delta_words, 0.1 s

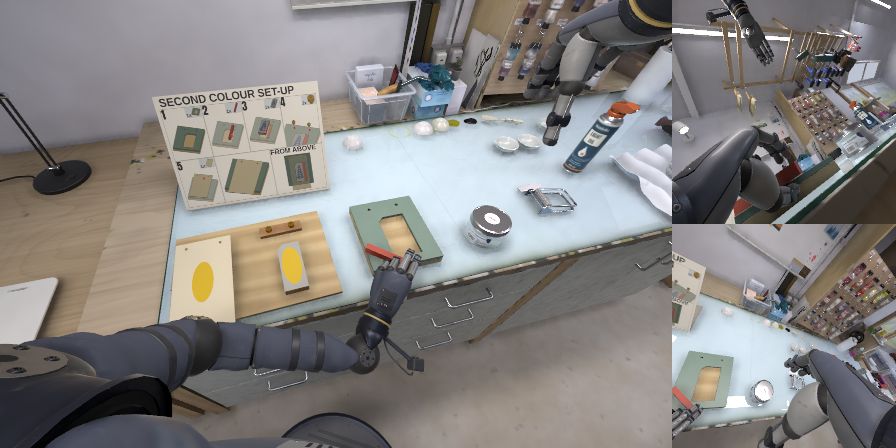R 271 196 354, 0 100 0, 26 0 97, 96, tips 15 -12 123, 21 106 124, 4 106 125, -13 107 122, -28 104 102. L 170 576 348, 45 34 82, -17 94 -30, 36, tips 15 -22 124, 23 -72 126, 7 -72 125, -10 -41 64, -22 -40 58. Base. Camera 619, 0 77 64, 100 0 0

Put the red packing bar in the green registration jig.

R right 0 L open 1t500500500i500501500m500500500r500501502l500500501 B500500500
